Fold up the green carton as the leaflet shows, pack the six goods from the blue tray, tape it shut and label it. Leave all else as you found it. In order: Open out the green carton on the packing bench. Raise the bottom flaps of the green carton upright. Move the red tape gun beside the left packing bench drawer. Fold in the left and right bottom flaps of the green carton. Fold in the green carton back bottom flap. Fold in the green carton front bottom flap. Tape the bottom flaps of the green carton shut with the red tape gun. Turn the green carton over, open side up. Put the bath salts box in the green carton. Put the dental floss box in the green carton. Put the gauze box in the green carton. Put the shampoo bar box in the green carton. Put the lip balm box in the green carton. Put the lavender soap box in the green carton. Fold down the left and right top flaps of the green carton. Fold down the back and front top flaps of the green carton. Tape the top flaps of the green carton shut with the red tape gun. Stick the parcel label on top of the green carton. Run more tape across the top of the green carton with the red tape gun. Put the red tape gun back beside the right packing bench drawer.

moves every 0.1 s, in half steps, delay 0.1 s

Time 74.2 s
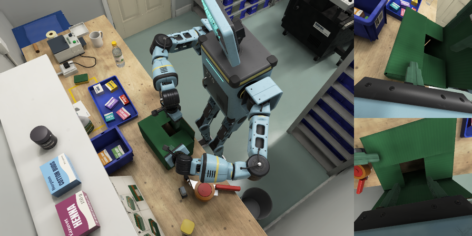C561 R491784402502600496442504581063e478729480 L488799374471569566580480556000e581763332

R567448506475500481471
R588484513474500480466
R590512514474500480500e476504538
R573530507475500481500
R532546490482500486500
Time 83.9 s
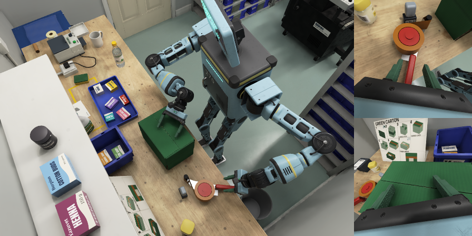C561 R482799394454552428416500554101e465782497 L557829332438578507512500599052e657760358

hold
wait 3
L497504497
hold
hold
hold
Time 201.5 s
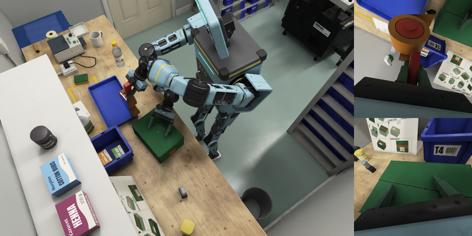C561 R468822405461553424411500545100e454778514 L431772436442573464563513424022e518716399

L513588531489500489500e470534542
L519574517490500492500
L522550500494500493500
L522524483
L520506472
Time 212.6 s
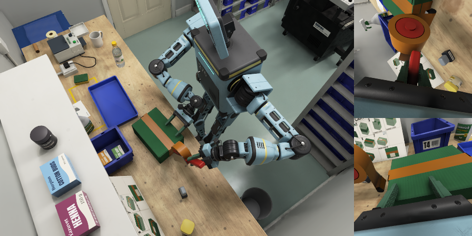C561 R487821407432546443436500577080e469788492 L511793351417555495548566442022e633770358

L498500499504500502500
L498500499
R498514504 L499466502508500508500
R498480504 L502406510517502516500e504510506
R497450501 L511380511531498519500e501514507
R499432497e492462494 L523400507543494516500e508514508
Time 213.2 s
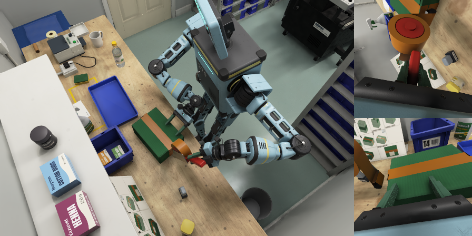C561 R487820408433549445436500577080e468787492 L511784352414552499544572447022e634771359

R502454501 L531462498553490507500e519516517
R503470499 L537518485558486500500e530520528
L540572478563486494500e529528534
L540586478562486491500e529526534
L542576478560484490500e524518530
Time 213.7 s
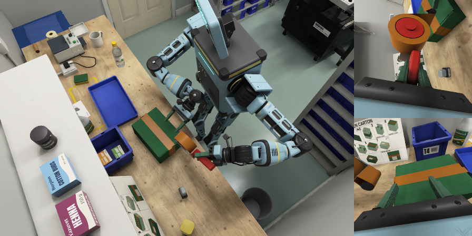C561 R487810407433550445436500577080e467781491 L519779350412545514544589492022e639777364

L543576479561482489500e520514526
L542572476559480488500e518516525
L541562474557476487500
L541558474554472484500
L540552476553468483500
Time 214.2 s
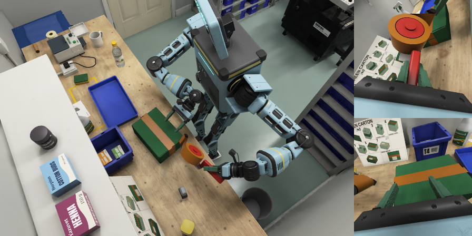C561 R487809407433550445436500577080e467781491 L531799344413544522549573548022e645781372

L541552474549466481500
L541556474547466481500
L542560472543464479500
L544564473540462476500
L544570473539462473500
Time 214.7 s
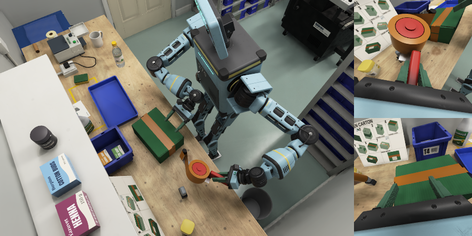C561 R487809407433550445436500577080e467781491 L542814336416552515536533587022e650775375

L543578475537462474500
L534590480530470480500
L520596489517484490500
L506582496505494498500
L502556501
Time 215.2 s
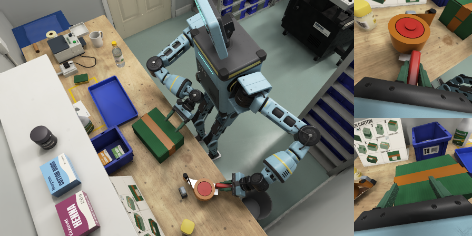C561 R487809407433550445436500577080e467781491 L552838330426567508511500599022e647770371

L502528501
L499510502499500502500
L499504502498500499530
L499502502500500500500
hold
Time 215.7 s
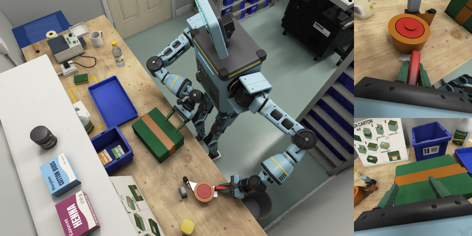C561 R487809407433550445436500577080e467781491 L552846330426567507510500600023e646772370

hold
hold
hold
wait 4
R499498502 L504500502
hold
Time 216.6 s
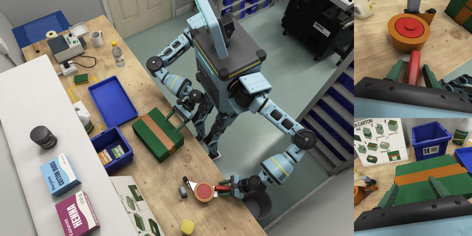C561 R487809407433550445436500577080e467781491 L552846330426567507510500600052e646773370

hold
hold
L509456499
R500498500 L520410500
R502490501 L523394501
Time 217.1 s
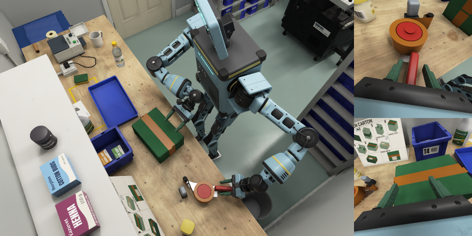C561 R487809407433550445436500577080e467781491 L554839330426567507510500600052e647771371

R500476504502500501500 L515398500498502499500e523476527
R491440516506494500500 L488424493494504500500
R477410534513488501500 L463452485488506497497
R457424567523478503500e444442572 L457472473476510494507
R441452595533468503500e432446612 L462482462466514494497
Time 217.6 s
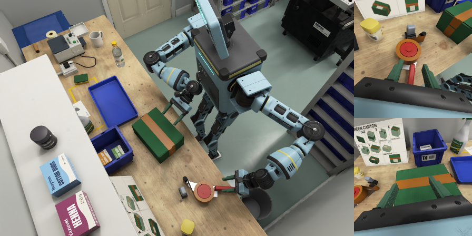C561 R484794413437553444431494572080e463774494 L551819328427569505513507599049e651764374

R433468609538464503500e436452638 L466486456462518493500
R432474610538464503500e451456649 L468488452460518492497
R432476610537464505500e469456652 L469488450459516494500
R434476611540464504500e486460652 L471488451459516494497
R433476613540464504500e502464646 L471488451460516492500
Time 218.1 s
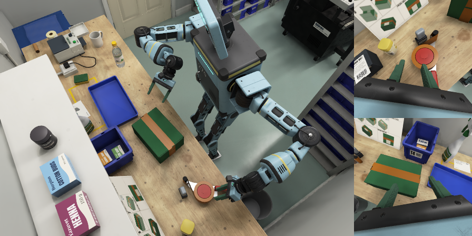C561 R465786442453570447413471539080e449761531 L542815315431572490530540586040e643762366

R432476612538464503500 L470488453460518492500
R432478612539464501500 L470488453460518492500
R432472612538464503500 L468486452460516492495
R432474612539464505500 L469486450460516492500
R430474612540464504500 L468486452459516494497
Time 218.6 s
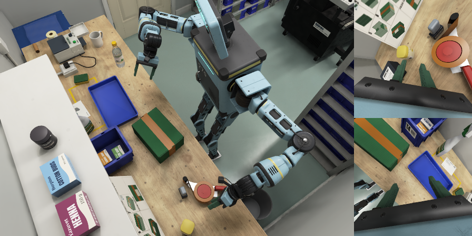C561 R446779474467586461408462496080e453754566 L534812302434570474547566559035e635761359

R429474613540464504500 L468486452459516494500
R434474607535466504500e526484548 L471486455462516493500
R460484566523478503500 L483492473476510494500
R486496522 L496498490
L501500498
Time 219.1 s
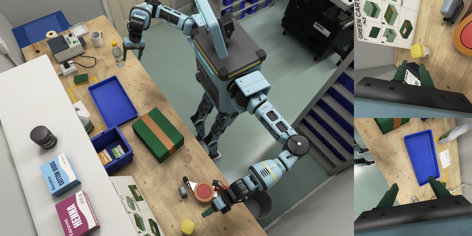C561 R431773498473594477415466461080e460750581 L527808292433565463557576531032e628761354

hold
hold
hold
hold
R498500499
hold
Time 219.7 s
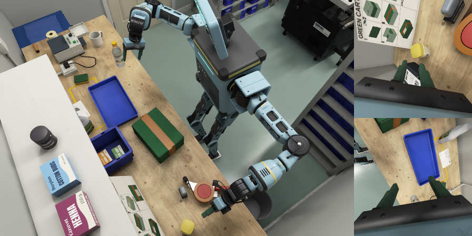C561 R431773498472594478415466461080e460750581 L527808292433564463556576531032e628761354

hold
hold
B500502501
B500507502
B500513503
B500520505
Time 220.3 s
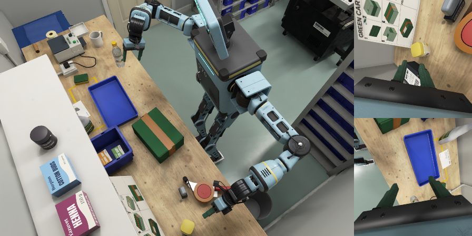C561 R432773496473593477415466461080e460750579 L528808291433564462556576531032e629761353

B500526506
B500530507
B500532508
B500533508
B501532508
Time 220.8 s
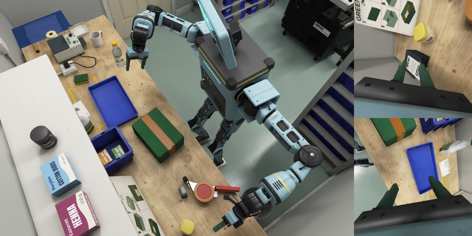C561 R438773478473594477416466459080e464750564 L540809276434564461555576533032e638761342

B501529507
B500524506
B500519505
B500512503
hold
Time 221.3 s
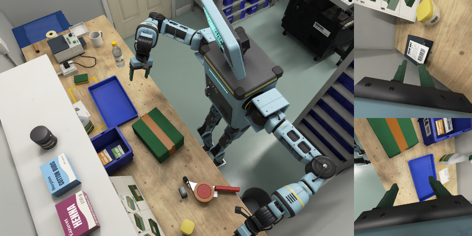C561 R444773463473594477417465457080e468750548 L550809262435564459554576534032e648761330

hold
hold
hold
hold
hold
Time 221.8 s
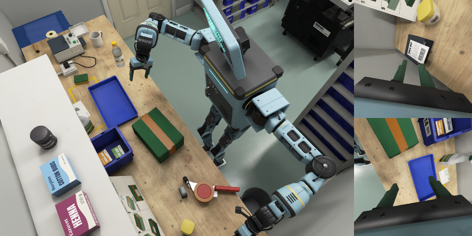C561 R444773463474593476417465457080e468750547 L550808263435564459555576534032e648761330

hold
hold
L500524500
L501550498
L501560498
